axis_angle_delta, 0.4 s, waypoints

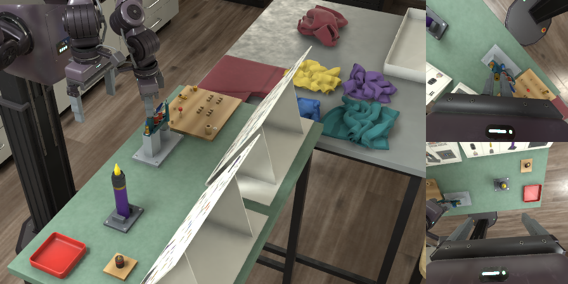R 441 -289 328, 0 0 -100, 0 -100 0, 110. L 438 -69 164, 0 1 -100, -64 77 1, 12. Base. Camera 1134 -1083 1047, -34 69 -63, 90 44 0

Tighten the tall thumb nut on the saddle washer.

right position: 0.0 0.0 0.0
left position: 0.0 0.0 0.0; rotation: 0.00 0.00 -1.00 50.9; gripper: 0.8
base: 0.0 0.0 0.0
